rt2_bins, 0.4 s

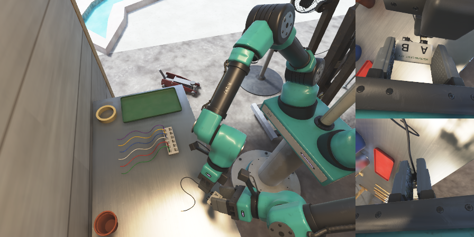R 679 112 122, 41 25 -88, -76 -43 -48, 10. L 656 166 136, 66 -56 -50, -75 -43 -51, 54. Camera 823 278 774, -19 -57 -80, -94 34 -2

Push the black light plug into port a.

0 124 136 128 131 130 130 254 128 128 128 128 128 128 136
